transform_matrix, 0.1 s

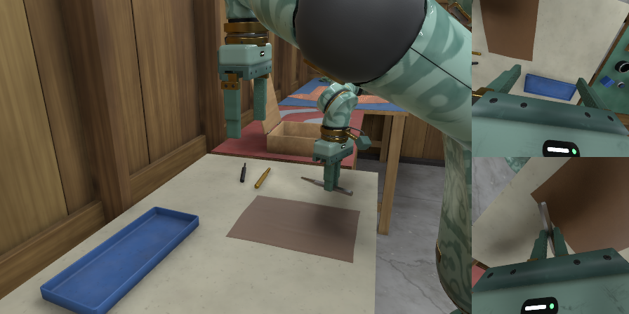R 395 -114 60, 0 -1 -100, 39 92 -1, 14. L 501 191 288, 0 0 -100, 0 100 0, 110. Base. Camera 303 711 423, 37 -87 -34, -92 -38 -2
right matrix: -0.920 0.392 -0.001 0.395 0.392 0.920 -0.006 -0.114 -0.001 -0.005 -1.000 0.060; gripper: 0.014
left matrix: -1.000 -0.001 0.000 0.501 -0.001 1.000 0.000 0.191 0.000 0.000 -1.000 0.288; gripper: 0.110
base: 0.000 0.000 0.000

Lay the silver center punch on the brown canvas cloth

right matrix: -0.712 0.702 -0.004 0.421 0.702 0.712 -0.005 -0.074 -0.001 -0.006 -1.000 0.061; gripper: 0.000
left matrix: -1.000 -0.001 0.000 0.501 -0.001 1.000 0.000 0.191 0.000 0.000 -1.000 0.287
